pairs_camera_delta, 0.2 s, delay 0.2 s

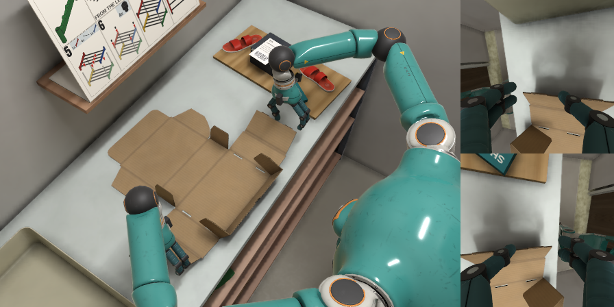R 184 -105 1412, 19 66 73, 82 30 -49, 67, tips 0 -43 146, 12 41 147, -12 41 147. L -153 268 1153, 17 69 70, -74 -38 56, 66, tips 0 42 145, 12 -41 147, -12 -41 147. Base. Camera 1195, 0 -57 -82

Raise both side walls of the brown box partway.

R: position x=-31 y=+3 z=-72 rotation rx=-0.5 ry=-0.5 rz=-0.6 grip=-1 thumb thumb_x=+0 thumb_y=+1 thumb_z=-1 index index_x=+0 index_y=+0 index_z=+0 middle middle_x=+0 middle_y=+0 middle_z=+1 | L: position x=+33 y=-69 z=-22 rotation rx=+0.3 ry=+0.8 rz=+0.3 grip=+1 thumb thumb_x=+0 thumb_y=+1 thumb_z=+1 index index_x=+0 index_y=+0 index_z=+0 middle middle_x=+0 middle_y=+0 middle_z=+0 | base forward=+0 left=+0 turn_left=+0.0
